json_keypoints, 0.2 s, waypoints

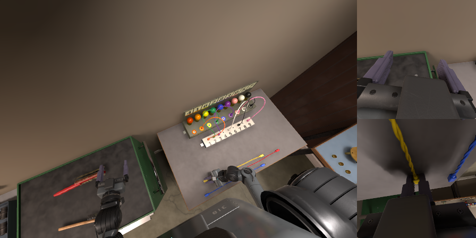R 62 -172 18, 4 62 -78, -100 6 0, 13. L 351 246 350, 91 -12 -40, -21 -96 -18, 94. Base. Head -25 68. Camera 211 -24 988, 33 -16 -93, -42 -91 0
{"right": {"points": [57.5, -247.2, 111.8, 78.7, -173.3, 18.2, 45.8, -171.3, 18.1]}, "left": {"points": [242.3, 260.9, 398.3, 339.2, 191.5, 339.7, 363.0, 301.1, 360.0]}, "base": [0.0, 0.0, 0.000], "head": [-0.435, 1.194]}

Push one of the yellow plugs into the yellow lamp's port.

{"right": {"points": [63.5, -242.9, 128.2, 73.2, -173.1, 30.5, 53.2, -173.1, 30.6]}, "base": [0.0, 0.1, 0.000], "head": [-0.433, 1.194]}
